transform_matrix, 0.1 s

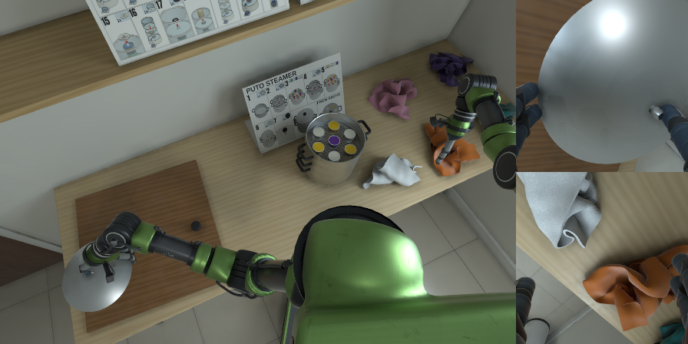R 694 -171 181, 7 0 -100, 100 0 7, 126, tips 0 -75 146, 12 74 147, -12 74 147. L 41 823 206, -18 23 -96, -57 77 29, 114, tips 0 65 146, 12 -66 146, -12 -65 147. Base. Camera 13 306 1131, 41 13 -90, 21 -98 -5
right matrix: 0.000 0.998 0.069 0.694 1.000 0.000 0.004 -0.171 0.004 0.069 -0.998 0.181; gripper: 0.126; thumb: 0.000 -0.075 0.146; index: 0.012 0.074 0.147; middle: -0.012 0.074 0.147
left matrix: -0.799 -0.574 -0.179 0.041 -0.601 0.765 0.230 0.823 0.005 0.291 -0.957 0.206; gripper: 0.114; thumb: 0.000 0.065 0.146; index: 0.012 -0.066 0.146; middle: -0.012 -0.065 0.147
base: 0.000 0.000 0.000

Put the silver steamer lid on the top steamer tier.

right matrix: 0.000 0.998 0.069 0.695 1.000 0.000 0.005 -0.172 0.005 0.069 -0.998 0.181
left matrix: -0.834 -0.526 -0.165 0.074 -0.551 0.799 0.240 0.782 0.006 0.291 -0.957 0.244; gripper: 0.099; thumb: 0.000 0.052 0.148; index: 0.012 -0.054 0.148; middle: -0.012 -0.054 0.149
